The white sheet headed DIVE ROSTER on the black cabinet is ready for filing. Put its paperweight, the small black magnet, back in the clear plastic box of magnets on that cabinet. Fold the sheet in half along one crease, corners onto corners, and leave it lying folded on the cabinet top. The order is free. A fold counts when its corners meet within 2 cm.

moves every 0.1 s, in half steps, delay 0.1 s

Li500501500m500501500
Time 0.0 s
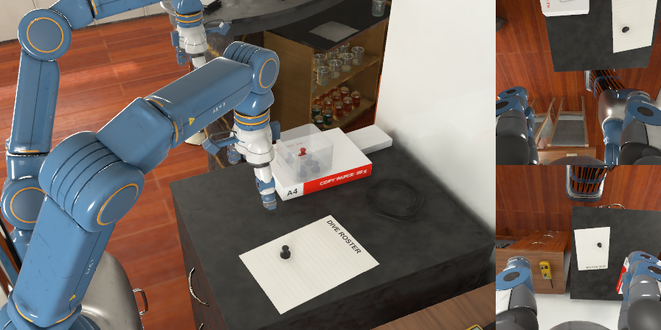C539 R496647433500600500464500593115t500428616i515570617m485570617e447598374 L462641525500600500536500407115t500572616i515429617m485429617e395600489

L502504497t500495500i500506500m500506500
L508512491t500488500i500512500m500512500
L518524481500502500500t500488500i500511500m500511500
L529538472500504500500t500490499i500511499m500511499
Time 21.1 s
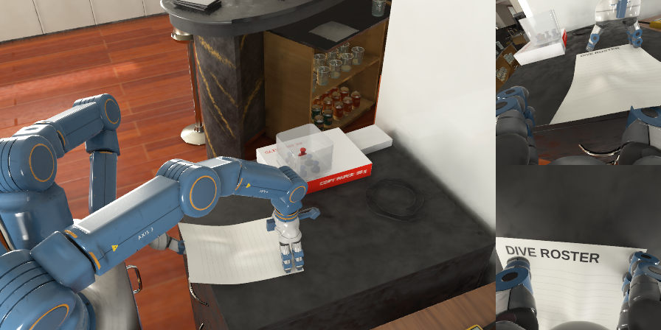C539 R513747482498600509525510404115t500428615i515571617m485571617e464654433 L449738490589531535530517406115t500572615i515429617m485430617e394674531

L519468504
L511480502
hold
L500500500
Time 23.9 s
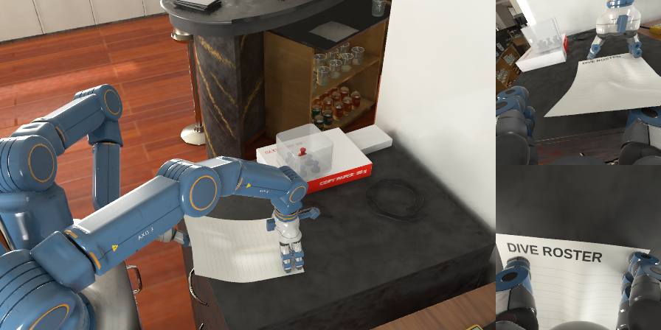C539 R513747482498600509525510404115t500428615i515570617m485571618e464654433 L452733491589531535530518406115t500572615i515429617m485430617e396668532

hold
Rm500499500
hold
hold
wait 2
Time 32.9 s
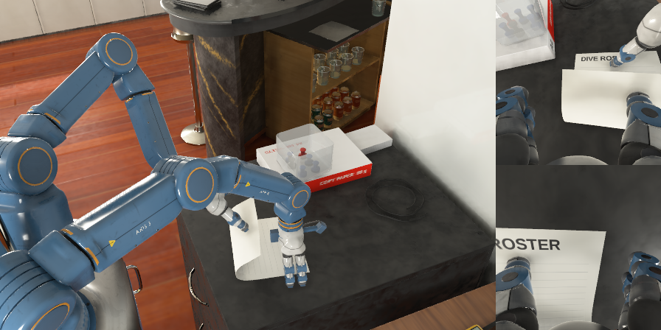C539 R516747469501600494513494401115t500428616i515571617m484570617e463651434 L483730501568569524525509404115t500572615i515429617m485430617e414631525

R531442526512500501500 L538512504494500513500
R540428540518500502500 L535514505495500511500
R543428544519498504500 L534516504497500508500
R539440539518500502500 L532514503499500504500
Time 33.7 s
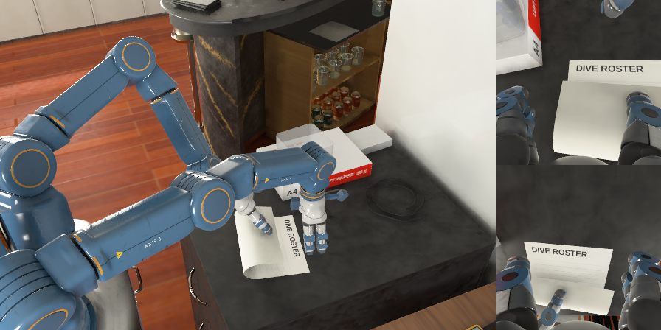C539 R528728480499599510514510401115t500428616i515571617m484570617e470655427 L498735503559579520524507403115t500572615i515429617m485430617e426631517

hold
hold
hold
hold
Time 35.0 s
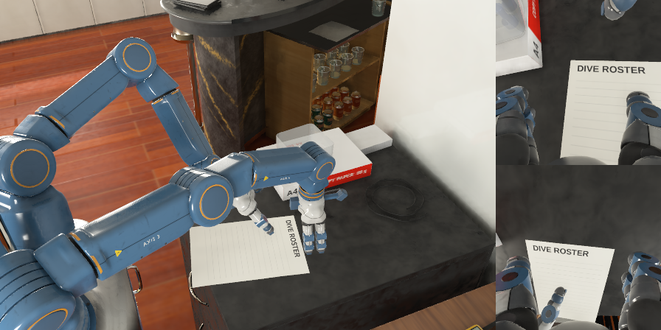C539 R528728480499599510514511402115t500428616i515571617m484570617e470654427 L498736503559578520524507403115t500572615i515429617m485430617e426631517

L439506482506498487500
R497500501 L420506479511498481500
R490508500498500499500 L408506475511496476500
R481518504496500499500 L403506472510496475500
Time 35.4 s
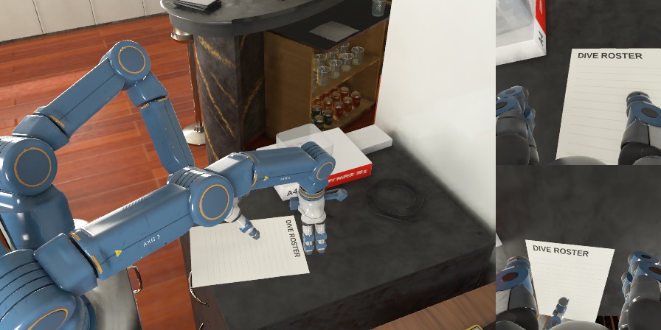C539 R528728480499599510514511402115t500428616i515571617m484570617e470654427 L486737500565571525526510404115t500572615i515429617m485430617e420637523

R470528508493500500500 L401508471511496474500
R459538510493502500500 L402508474513496475500
R454544510491502499500 L402508474513496475500e454596517
R454542510491500499500 L402508474513496475500e453602509
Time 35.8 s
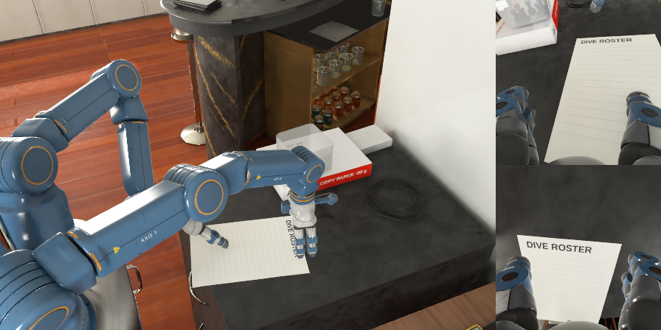C539 R522734482499600506513506401115t500428616i515571617m484570617e467654431 L464738494576556532531512406115t500572615i515429617m485430617e410652529

R458542508492502497500 L403510472511496476500e454602500
R465540505494502498500 L406514471510496478500e440602495
R478532504 L413522474510498482500e415596493
R489526502497500501500 L424528477507500486500e400582490
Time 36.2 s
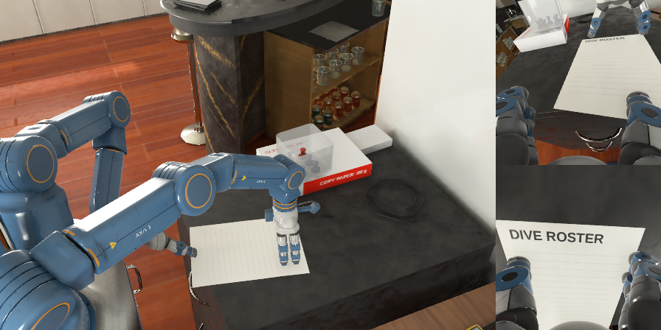C539 R513744484500600500512500401115t500428616i515571617m484570617e461656436 L443740488584539539536514408115t500572615i515429617m485430617e399674530

R496520499 L441538479504500491500e404568485
R498518499 L458546483503500495500e412556480
R497510501500498500500 L474548492e432540480
R492504502500494500500 L485542497e464526485
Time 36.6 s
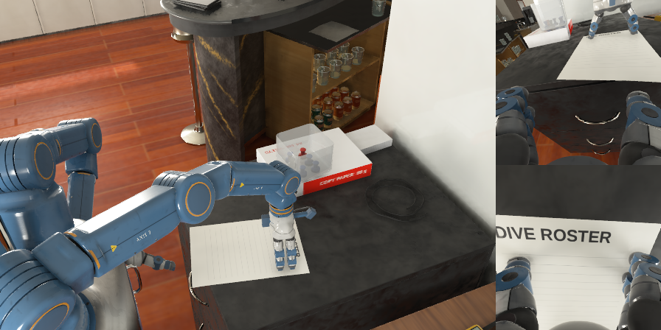C539 R511748484500600499512499401115t500428616i515571617m484570617e461662435 L430748484586531541538515409115t500572615i515429617m485430617e378690526

R482504505500488500500 L494524498
R475502505500484500500
R469502506499484502500
R469504506497484501500
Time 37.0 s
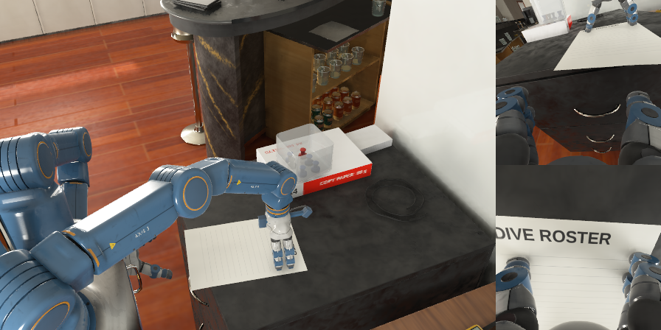C539 R508749485501600500520500402115t500428615i515571617m484570617e459658437 L428754483586530541538515409115t500572615i515429617m485430617e373694524

R472502505498484499500 L500500500
R478502504500486500500
R486504503
Rt500501501
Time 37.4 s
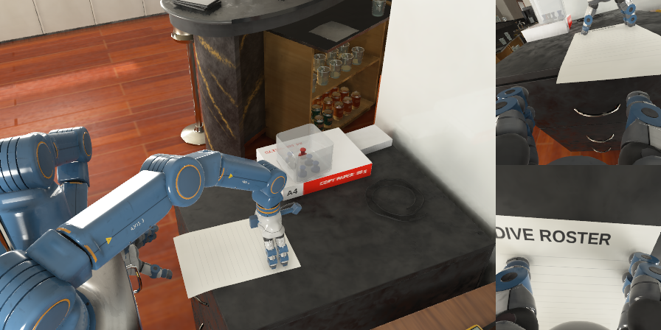C539 R503749486501600500531500405115t500427615i515571617m484570617e456653439 L428754483586531540538515409115t500572615i515429617m485430617e374694524

Rm500500501
Rt500502501
R497502498m501500501
R496494495
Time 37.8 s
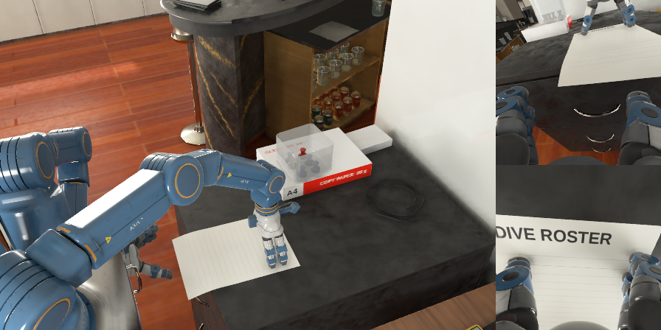C539 R502748486501600500531500405115t500428616i515571617m485570618e456653440 L428754483586531540538515409115t500572615i515429617m485430617e374693524

R493486493
R478480480498500499500
R456480462496500499500t500499500 L500500500
R440484446 L504508505
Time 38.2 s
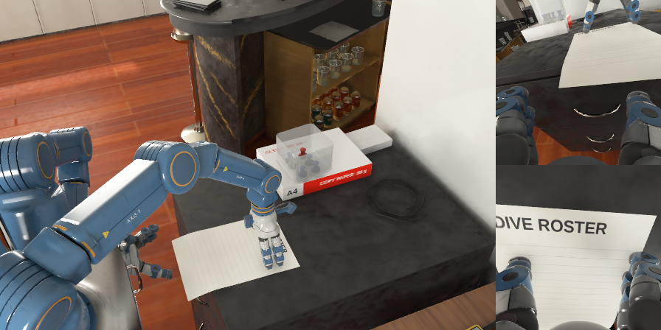C539 R499746483501600499531498405115t500429616i515571617m485571618e454647441 L428754483586531540538515409115t500572615i515429617m485430617e374693524

R433490439496502499500 L509518511500502500500
R432494436m499500500 L520524516
R434496437496500499500 L532526520500502500500
R441502448496500499500 L542518519
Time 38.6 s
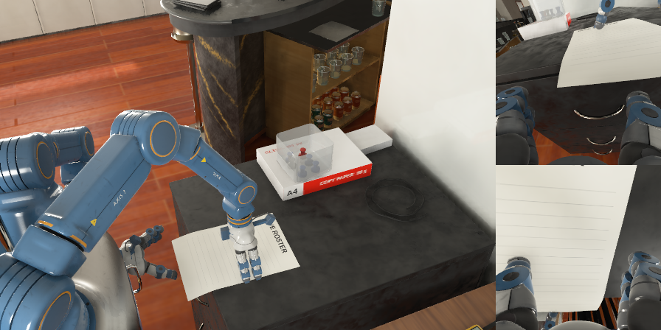C539 R484744469501600496530496405115t500428616i515571617m485571618e447630441 L432758486587530539537515408115t500572615i515429617m485430617e375694524

R456510462496502499500 L549504517
R476518479 L546494515
R491522492 L537486513
R497514498 L522476508
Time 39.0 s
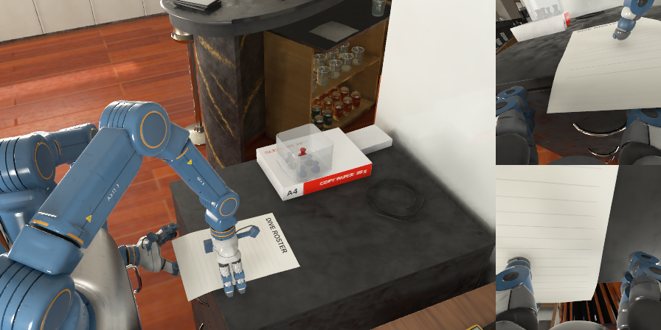C539 R476746462502600494530494405115t500428616i515571617m484571618e443625442 L442759490587530539536515408115t500572615i515429617m485430617e380692525

L508466503
L503462499
L503462499
R500502500 L504464501
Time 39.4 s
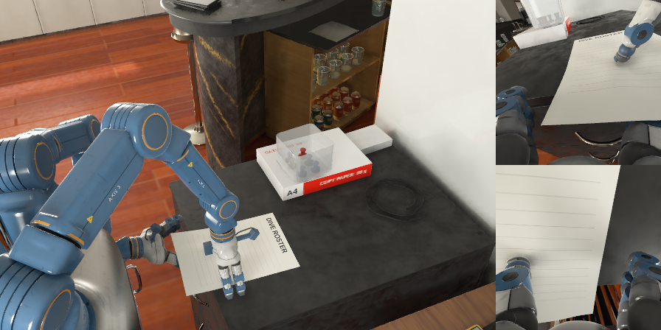C539 R476747462502600494530494405115t500428616i515571617m484571618e444626442 L444752490587531539536515408115t500572615i515429617m485430617e382688527

L508464503
L509468504498502499500
R500500500 L509474504497502498500
R504492501 L506486502
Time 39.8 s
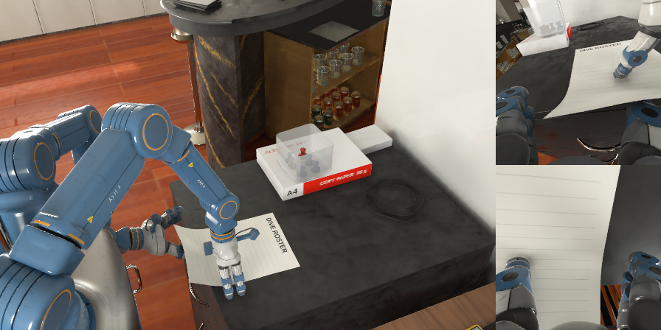C539 R476747462502600495530494405115t500428615i515571617m484571618e444626442 L446744491587531538536514408115t500572615i515429617m485430617e382682530

R514482505
R540480513
R566484521
R585492525
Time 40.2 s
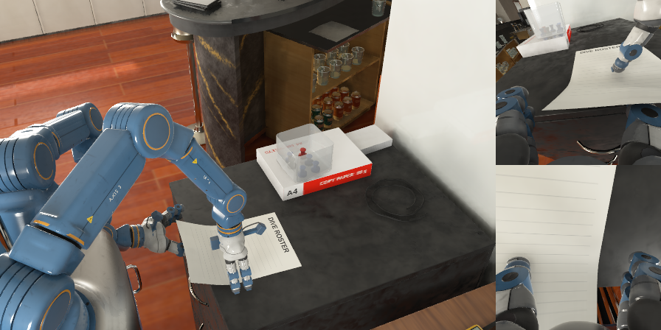C539 R482744464502600494530494405115t500428616i515571617m484571618e445626441 L446743491587531538536513407115t500572615i515429617m485430617e382681530

R596496530
R598498531
R596500530 L500498500
R582506525 L504494501498502499500
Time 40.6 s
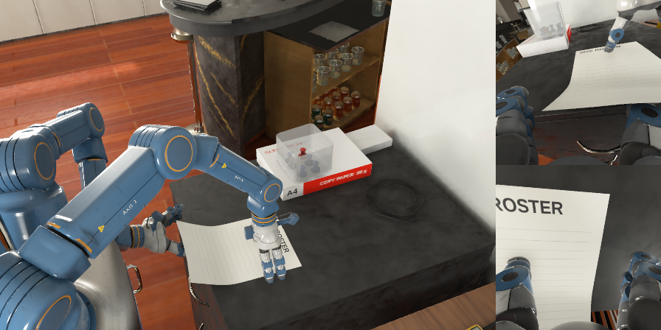C539 R503743471502600494530493405115t500428616i515571617m484571618e454637439 L446743491587531538536513407115t500572615i515429617m485430617e382681530

R562512519 L508490503497504498500
R535518512 L514482505496506499500
R515520506 L517478507494508498500
R505512503 L517478507492506497500
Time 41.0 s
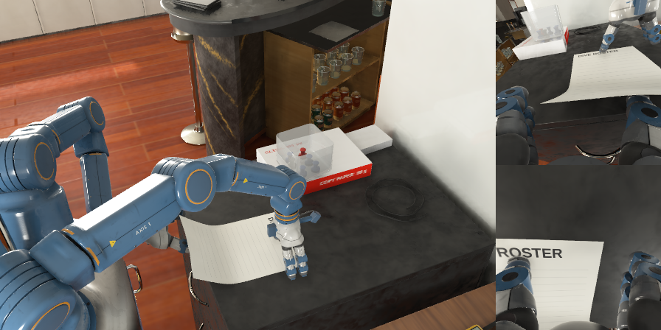C539 R515747475501600494530493405115t500428616i515571617m484571618e462653435 L449740492589531534532510406115t500572615i515429617m485430617e383677532

L514482505494506498500
L508490503
L503496502
hold
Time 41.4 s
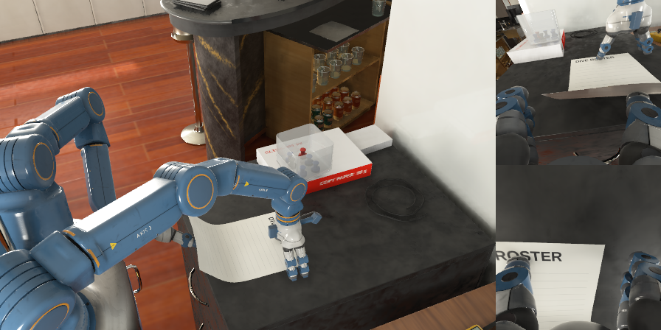C539 R515747475502600494530494405115t500428615i515571617m484571618e463655435 L451737493590531530529507405115t500572615i515429617m485430617e384671533

hold
hold
L508496503497502501500
L518494505494502505500
L528490509490504510500
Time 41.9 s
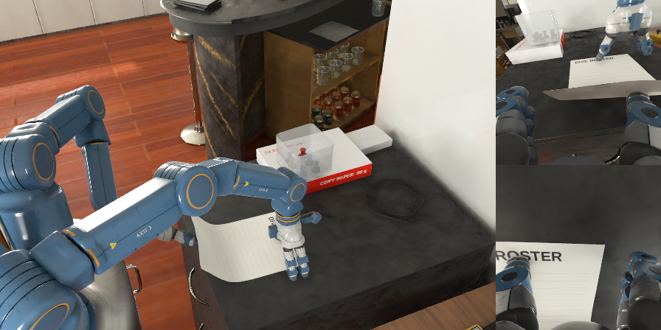C539 R515747475502600494530494405115t500428615i515571617m484571618e463655435 L453737494590532528528506404115t500572615i515429617m485430617e384670533

L535488512488504514500
L538488512485500519500
L540490513482496522500
L541492511484494523500
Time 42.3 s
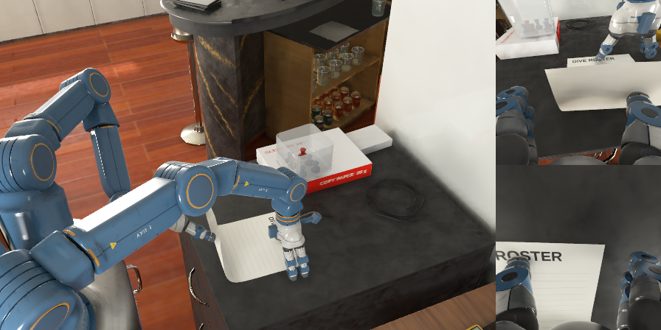C539 R515747475502600494530494405115t500428615i515571617m484571618e462655435 L461735496586545524527499404115t500572615i515429617m485430617e390659535

L541496511486494524500
L538498512489494524500
R500498500t500501500 L535500509490494522500
R506484502500500500500 L533502508491494520500
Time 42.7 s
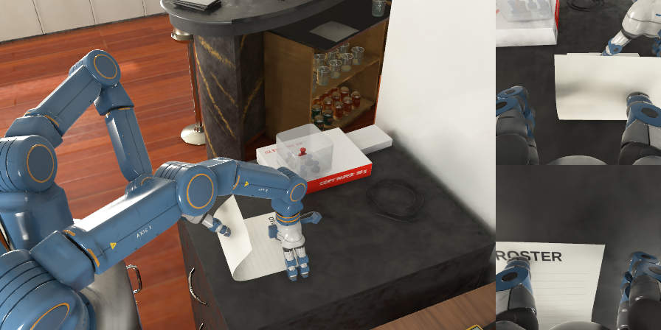C539 R515747475502600494530494405115t500428615i515571617m484571618e462655435 L469734498577560522531495405115t500572615i515429617m485430617e399646533

R513466509503500499500 L533504508492494519500
R519444525511500502500t500499500 L530508509492494519500
R523430540515500506500 L529510508493494517500
R524426546518500505500 L526510508495494514500
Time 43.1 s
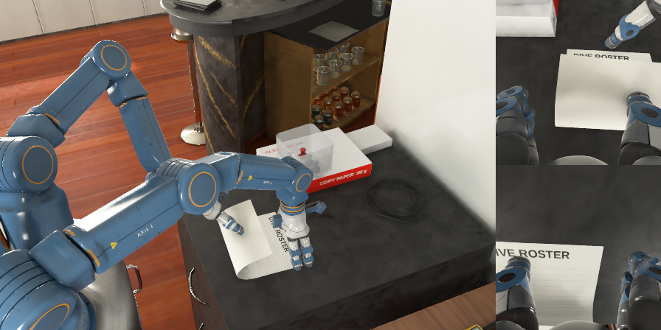C539 R518738479500600500530500405115t500428616i515571617m484571618e464653433 L477736501565573521537493408115t500572615i515429617m485430617e408638529

R520438541518500505500 L523508506496496509500
R513464523 L512504504
R503490507503500502500
hold
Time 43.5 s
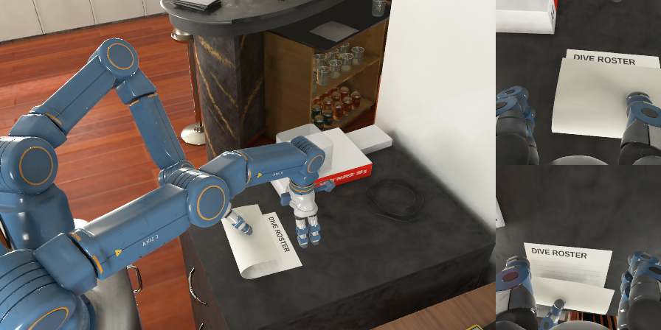C539 R522728486497600509530510405115t500428615i515571617m484571618e468656430 L481737502560577520540493409115t500572615i515429617m485430617e413636526

hold
hold
hold
L503504499502500501500
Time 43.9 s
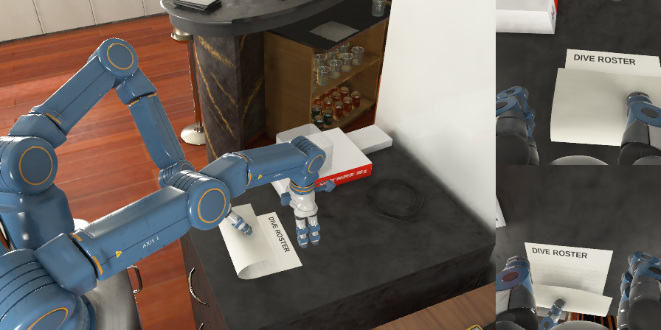C539 R522728486497599510530510405115t500428616i515571617m484571618e468658429 L481737502560577520540493409115t500572615i515429617m485430617e413636526

L504510501502502504500
L508516503502504504500
L512518504503504502500
L514516505503504502500
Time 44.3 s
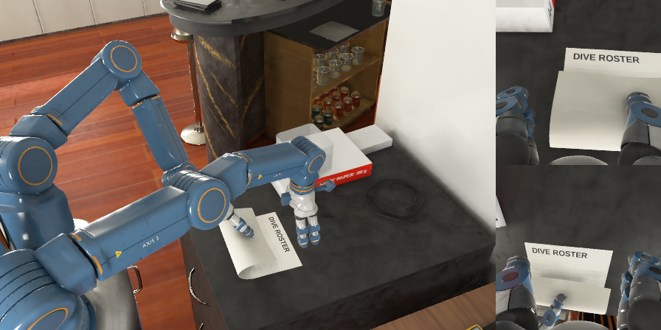C539 R522728486497599510530510405115t500428616i515571617m484571618e468658429 L482740502559578520538495408115t500572615i515429617m485430617e415637526

L517514504503506502500
L518514505503506502500
L518512505504504501500
L518510505504504501500
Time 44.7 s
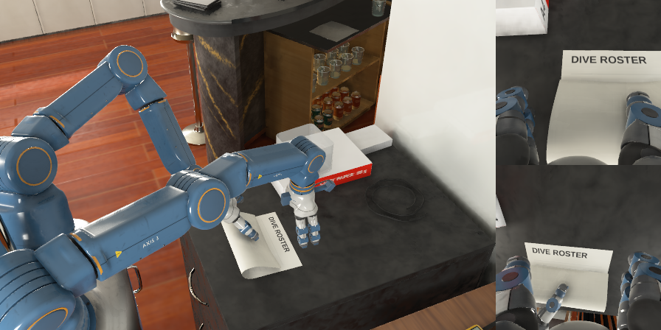C539 R522728486497599510530510405115t500428616i515571617m484571618e468658429 L486743503558579520535498406115t500572615i515429617m485430617e418639524

L520508506503506502500
L520506506502504501500
L517504504503502499500
L508502503
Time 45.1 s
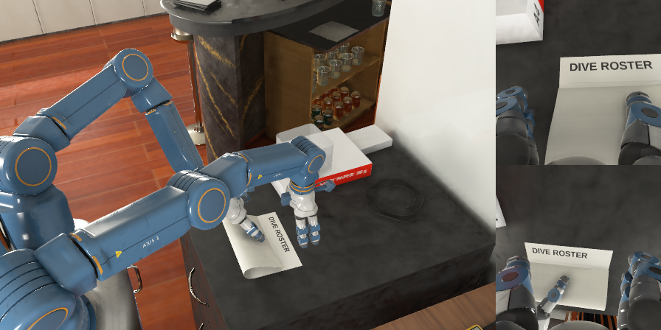C539 R522728486497599510530510405115t500428616i515571617m484571618e468658429 L491745505558579520532501405115t500572615i515429617m485430617e422641523

L502500501
hold
hold
hold
R495500487
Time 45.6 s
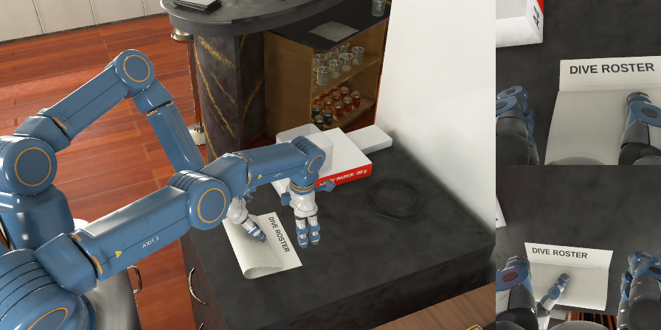C539 R522728486497599510530510405115t500428616i515571617m484571618e468658429 L492745505558578521532501405115t500572615i515429617m485430617e422641522

R488502468
R480502448
R475504434503500499500 L498498499
R469506428
